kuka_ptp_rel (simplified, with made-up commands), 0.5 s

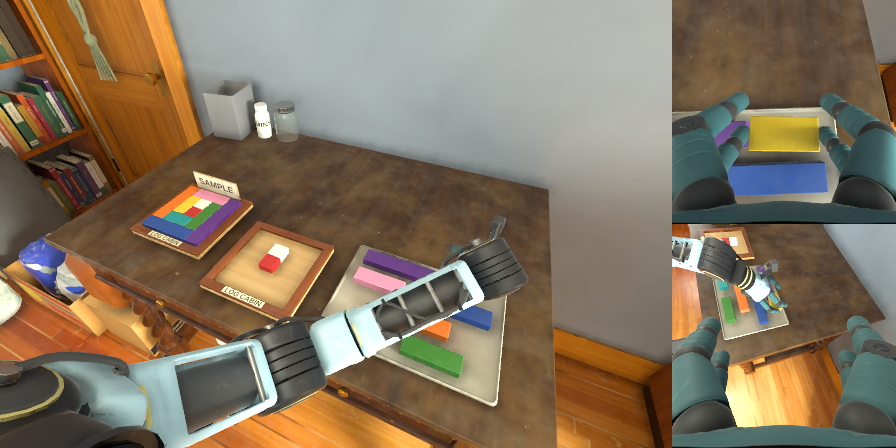R joints 59 60 -24 88 -70 88 -142, 535 -285 344, 32 73 -60, 94 -30 14, 112, tips 19 -66 131, 19 66 131, -19 66 131, -19 -66 131. L joints 40 -8 -43 73 -8 -76 133, 628 -35 80, 69 -1 -73, -2 -100 0, 64, tips 19 40 131, 19 -40 131, -19 -42 131, -19 43 131. Torso joints 655. Base. Camera 129 33 582, 66 33 -67, 44 -90 0

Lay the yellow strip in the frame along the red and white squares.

R: PTP_REL {A1 -0.11, A2 0.06, A3 0.06, A4 -0.14, A5 0.08, A6 0.02, A7 -0.20}
L: PTP_REL {A1 -8.95, A2 22.59, A3 10.84, A4 20.55, A5 29.14, A6 3.95, A7 -27.78}
L: GRIP(64.6)
L: SET_middle({middle_x 0.0, middle_y 1.3, middle_z -0.5})
L: SET_ring({ring_x 0.0, ring_y -2.1, ring_z -1.1})
